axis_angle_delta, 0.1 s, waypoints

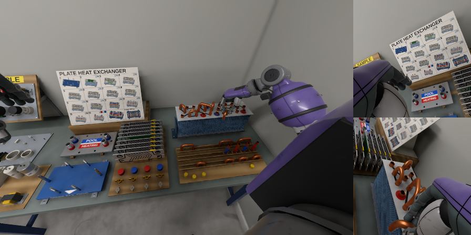R 388 -453 226, 1 1 -100, 88 47 1, 8, tips 15 36 125, 23 59 125, 7 58 126, -10 42 56. L 408 168 444, 0 0 -100, -100 0 0, 96, tips 15 12 123, 21 -106 124, 4 -106 125, -13 -107 122. Base. Head -27 44. Camera 102 -37 609, 64 -33 -70, -46 -89 0

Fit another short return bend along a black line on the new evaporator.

right position: 3.8 -3.8 0.6; rotation: -0.02 -0.03 1.00 11.2; gripper: 0.0; thumb: 0.1 1.2 -0.4; index: -0.1 -0.5 -0.2; middle: -0.1 -0.8 -0.4; ring: 0.0 0.0 0.0
left position: 0.0 0.0 0.0; rotation: 0.64 0.72 0.27 0.1
base: 0.0 0.0 0.0
head: -0.3 -0.1
